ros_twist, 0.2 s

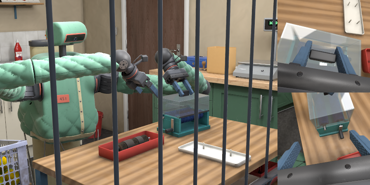R 640 176 198, -11 69 -71, 99 16 0, 110. L 654 367 177, 69 11 -71, 16 -99 1, 52. Base. Camera 2033 -666 522, -85 49 -20, 50 87 -1

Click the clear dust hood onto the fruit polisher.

right_twist: {linear: {x: -0.002, y: -0.002, z: 0.001}, angular: {x: 0.00, y: 0.00, z: 0.00}}
right_gripper: {position: 0.110}
left_twist: {linear: {x: -0.002, y: -0.002, z: -0.013}, angular: {x: 0.00, y: 0.00, z: 0.00}}
left_gripper: {position: 0.042}
cmd_vel: {linear: {x: 0.000, y: 0.000}, angular: {z: 0.00}}
